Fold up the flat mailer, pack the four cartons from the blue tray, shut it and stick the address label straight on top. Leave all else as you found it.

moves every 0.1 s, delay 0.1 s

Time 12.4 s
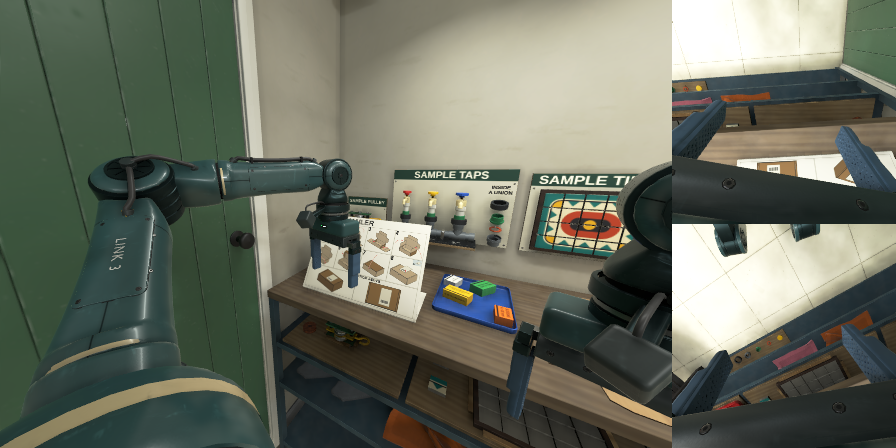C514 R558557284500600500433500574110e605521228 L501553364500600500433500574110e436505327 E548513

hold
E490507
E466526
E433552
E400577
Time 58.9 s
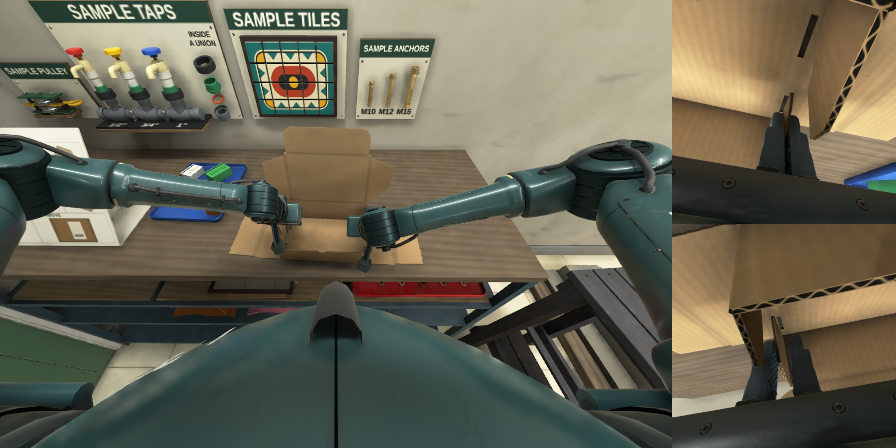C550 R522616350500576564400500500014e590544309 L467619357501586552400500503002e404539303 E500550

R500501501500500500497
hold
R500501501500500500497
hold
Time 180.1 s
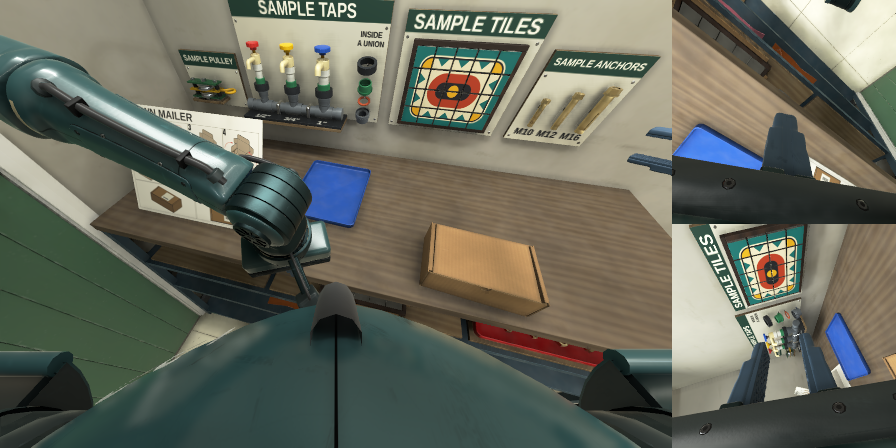C550 R625546336455521587510598482032e634546215 L484588301494597522403500475000e419510305 E500550

B493520548
B494515537
B496511525
B498506513
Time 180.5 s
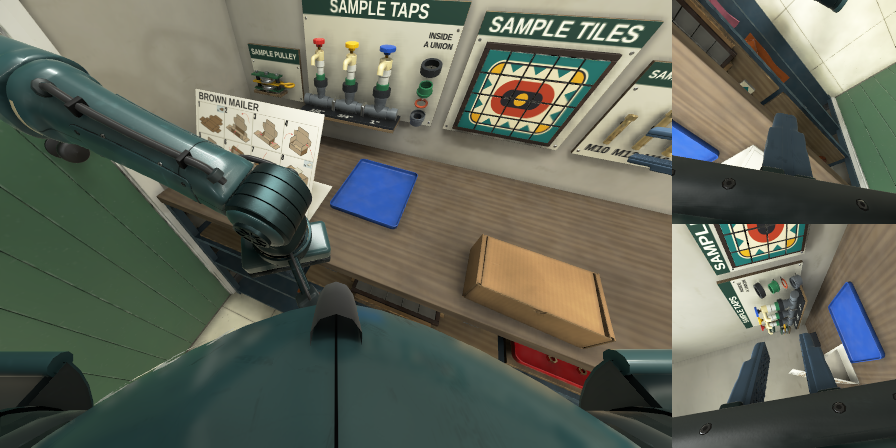C550 R625546336455521587510598482032e634546215 L484588301494597522403500475000e419510305 E500550

hold
B501500502
B502500503
B503501505
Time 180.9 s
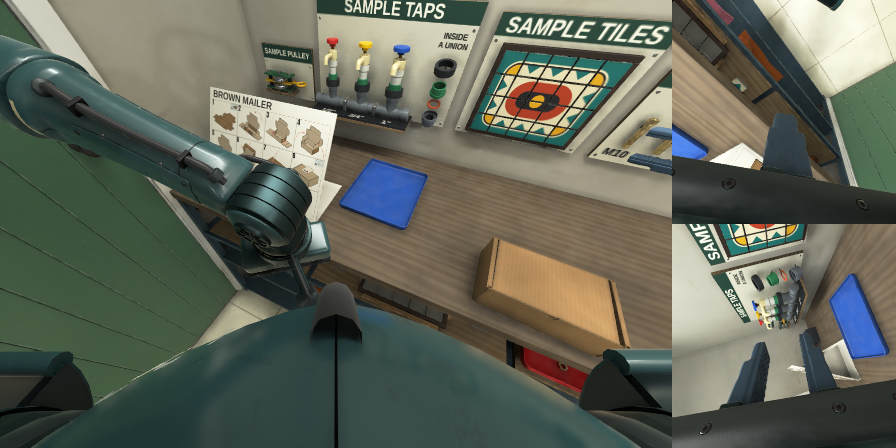C550 R625546336455521587510598482032e633546215 L484588301494597522403500475000e418510305 E500550

B503502507
B504503509
B504503511
B505503512
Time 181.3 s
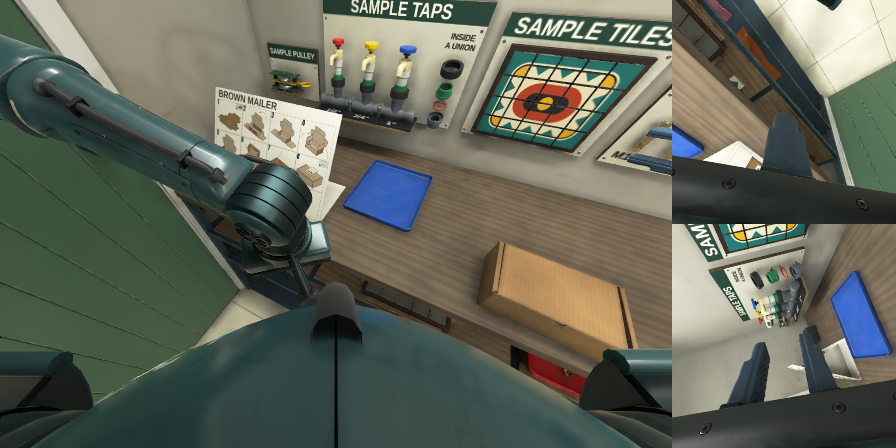C550 R625546336455521587510598482032e634546215 L484588301494597522403500475000e418510305 E500550

B506503513
B506504514
B506504515
B507504516
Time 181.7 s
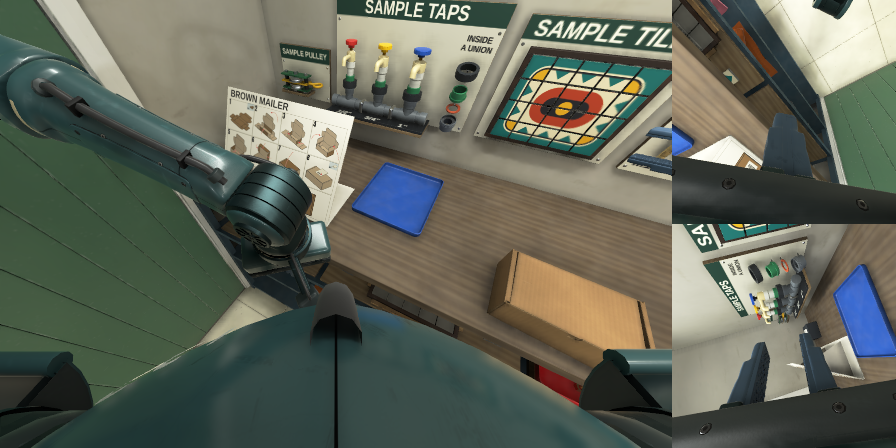C550 R625546336455521587510598482032e634546215 L484588301494597522403500475000e418510305 E500550

B508504517
B508505517
B507505517
B507505518
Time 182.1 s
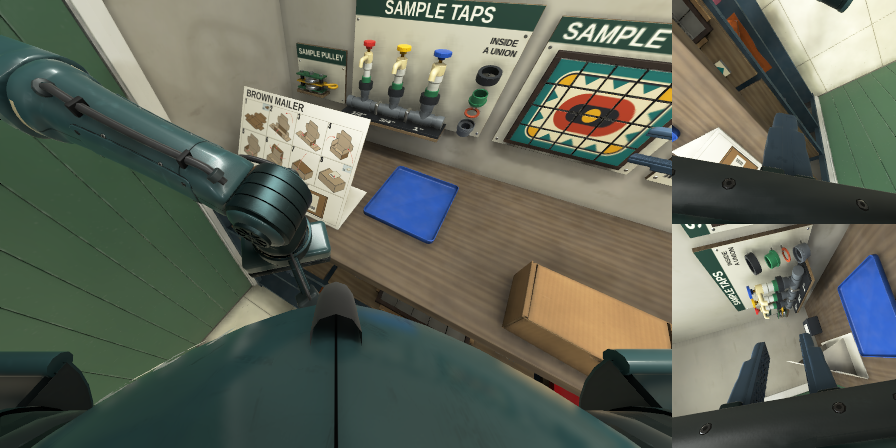C550 R625546336455521587510598482032e634546215 L484588301494597522403500475000e418510305 E500550

B508504518
B508504518
B508505518
B507505517
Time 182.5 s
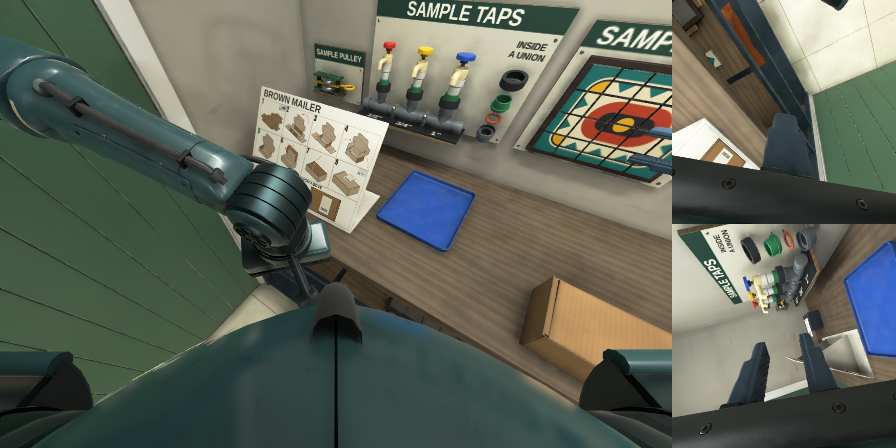C550 R625546336455521587510598482032e634546215 L484588301494597522403500475000e419510305 E500550

B507504516
B506504515
B506504515
B506503514
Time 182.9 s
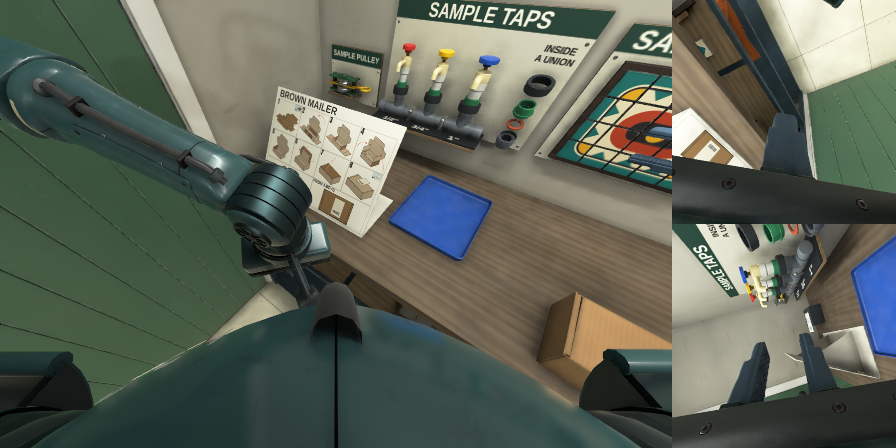C550 R625546336455521587510598482032e634546215 L484588301494597522403500475000e418510305 E500550

B506503512
B505503510
B504502509
B503502508
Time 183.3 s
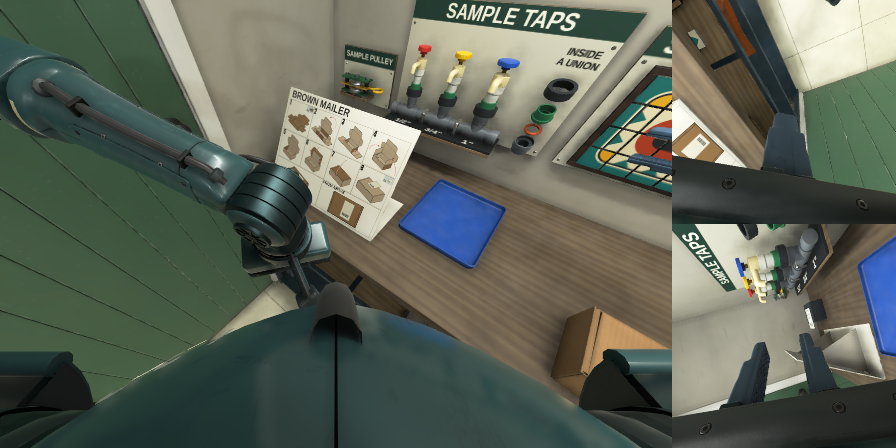C550 R625546336455521587510598482032e634546215 L484588301494597522403500475000e418510305 E500550

B502501506
B502501504
hold
hold
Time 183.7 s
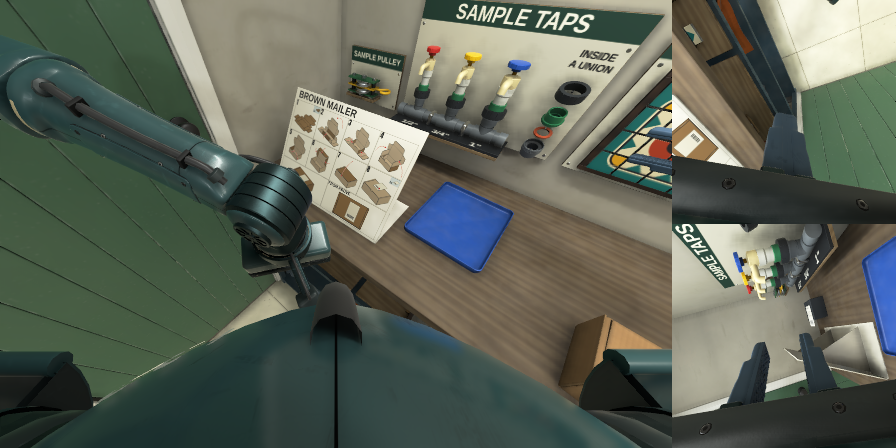C550 R625546336455521587510598482032e634546215 L484588301494597522403500475000e419510305 E500550

B500500501
hold
B501501502
B501501502
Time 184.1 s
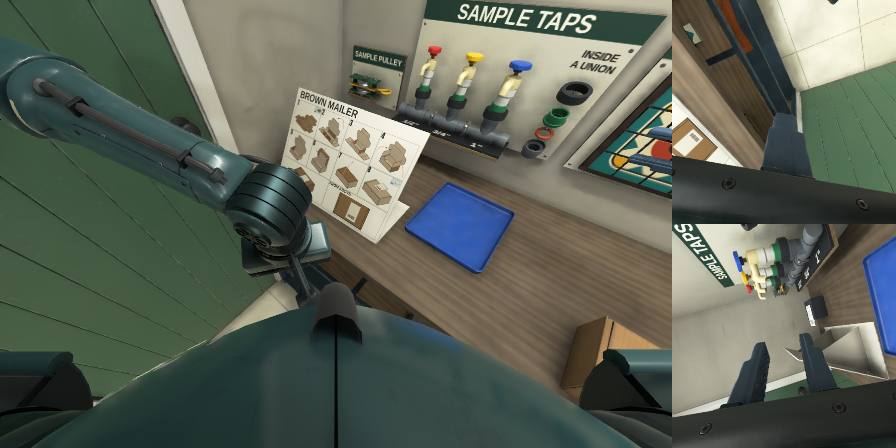C550 R625546336455521587510598482032e634546215 L484588301494597522403500475000e419510305 E500550

B501501503
B501501503
B502501504
B502501505
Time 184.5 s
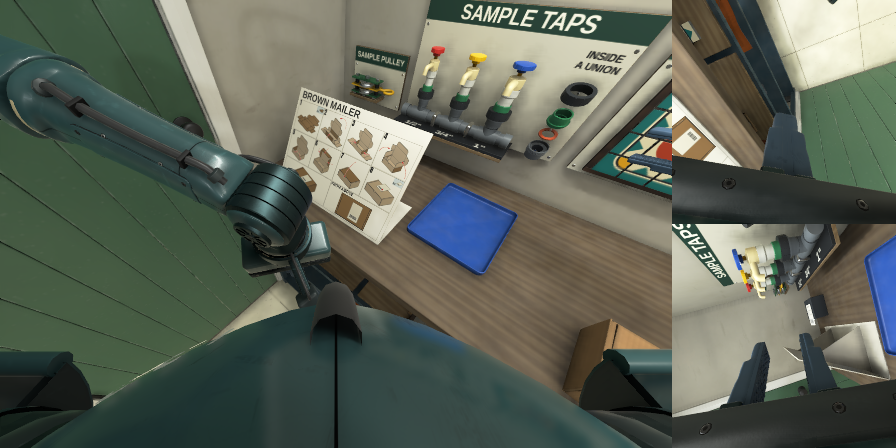C550 R625546336455521587510598482032e634546215 L484588301494597522403500475000e419510305 E500550

B502501506
B503501506
B503502506
B503502506
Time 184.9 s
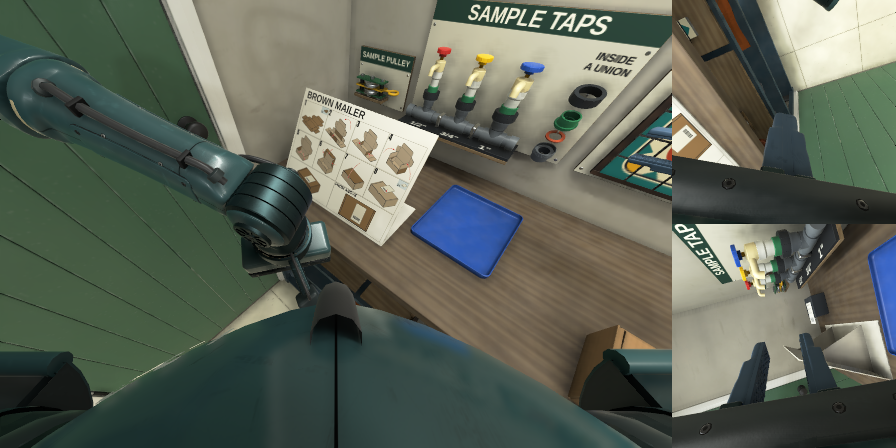C550 R625546336455521587510598482032e634546215 L484588301494597522403500475000e419510305 E500550

B503502507
B503502507
B503502508
B503502508
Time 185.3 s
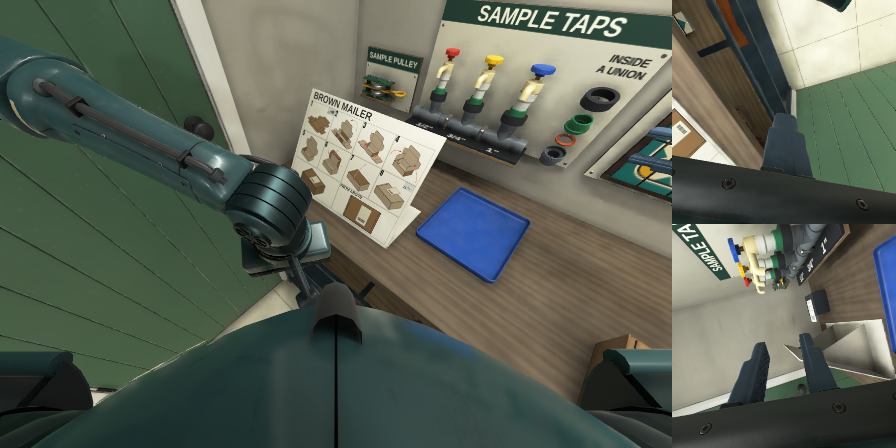C550 R625546336455521587510598482032e634546215 L484588301494597522403500475000e419510305 E500550

B504502508
B504502508
B504502509
B504502509
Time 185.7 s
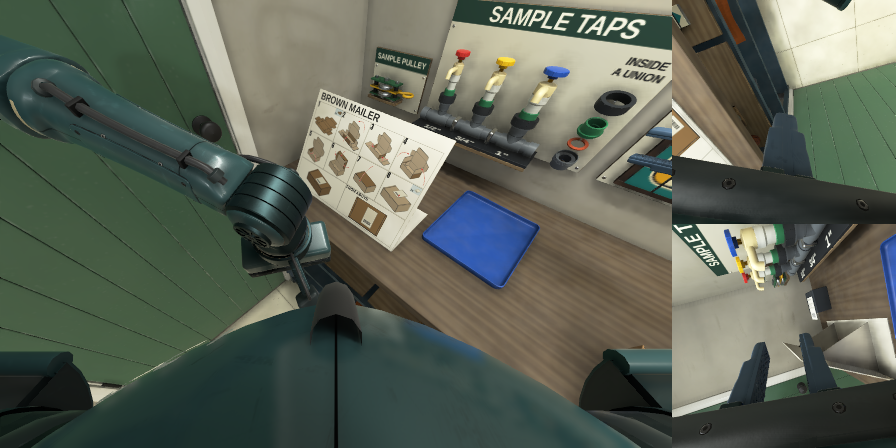C550 R625546336455521587510598482032e634546215 L484588301494597522403500475000e419510305 E500550

B504502509
B504502509
B504503510
B504503510
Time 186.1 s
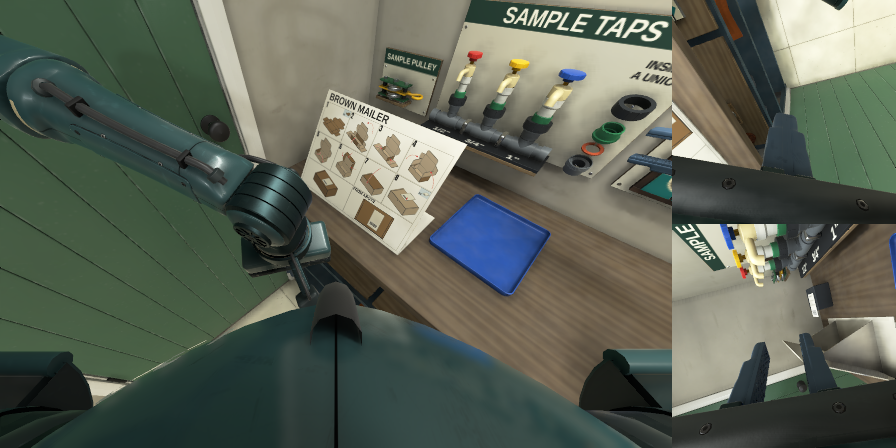C550 R625546336455521587510598482032e634546215 L484588301494597522403500475000e419510305 E500550

B504502509
B504502509
B504502509
B504502509
